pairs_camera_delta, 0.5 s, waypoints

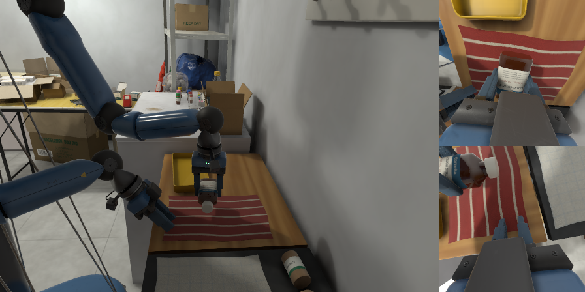R -138 205 770, 61 71 36, 6 40 -91, 26. L -33 135 849, -4 91 41, 100 3 1, 54. Base. Camera 540, 4 -91 -40

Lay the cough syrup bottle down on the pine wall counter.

R: position x=-1 y=+0 z=+0 rotation rx=+0.3 ry=-0.1 rz=-0.2 | L: position x=-7 y=+34 z=+5 rotation rx=+0.1 ry=-3.5 rz=-0.9 grip=-8 | base forward=+0 left=+0 turn_left=+0.0
